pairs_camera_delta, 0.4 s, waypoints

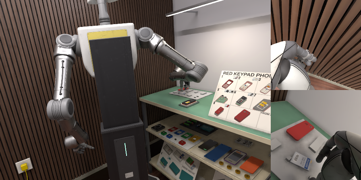R 435 3 1503, 7 94 32, 69 -28 67, 21, tips 15 25 122, 17 77 124, 7 47 80, -11 43 71. L -356 439 1263, 64 45 63, 77 -31 -56, 104, tips 9 10 133, 25 -112 135, 6 -113 135, -11 -113 131. Base. Camera 1319, -11 -96 -25

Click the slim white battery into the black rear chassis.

R: position x=+3 y=+13 z=+43 rotation rx=-0.9 ry=-2.3 rz=+1.5 grip=+1 thumb thumb_x=+0 thumb_y=+0 thumb_z=+0 index index_x=+0 index_y=+0 index_z=+0 middle middle_x=+0 middle_y=+0 middle_z=+0 ring ring_x=+0 ring_y=+0 ring_z=+0 | L: position x=+0 y=+0 z=+0 middle middle_x=+0 middle_y=+0 middle_z=+0 | base forward=+0 left=+0 turn_left=+0.0
